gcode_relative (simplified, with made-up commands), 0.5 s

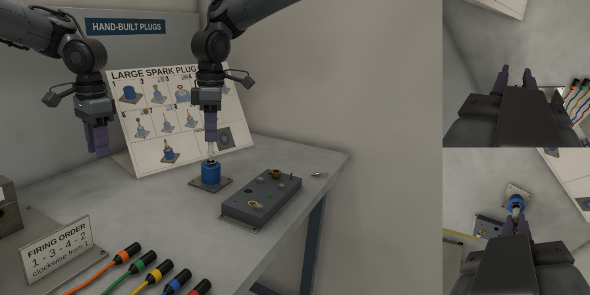R 439 -224 132, 0 0 -100, 98 -19 0, 13. L 441 40 112, 0 0 -100, -85 -52 0, 33. Base. Camera -300 -93 387, 91 -19 -36, -20 -98 1

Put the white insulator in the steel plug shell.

T1 G91 G1 X0.2 Y0.4 Z-11.8 A0.0 B0.0 C0.0 S8.5
